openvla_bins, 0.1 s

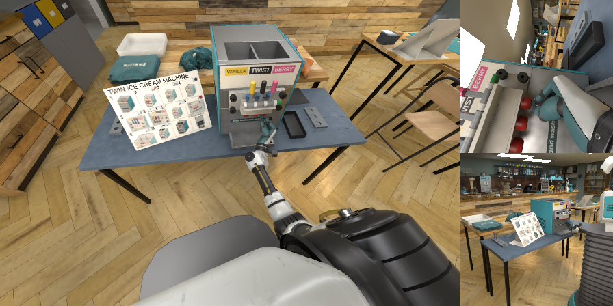R 160 -174 731, -36 -93 -4, 85 -34 41, 0, tips 13 39 124, 17 49 125, 7 44 67, -10 41 60, -22 40 54. Base. Head -20 52. Camera 1386, 2 -56 -83

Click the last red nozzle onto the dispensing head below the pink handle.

128 127 127 128 128 128 0 128 128 128 128 128 128 128 128 128 128 128 128 128 128 128 128 128 128 128 128
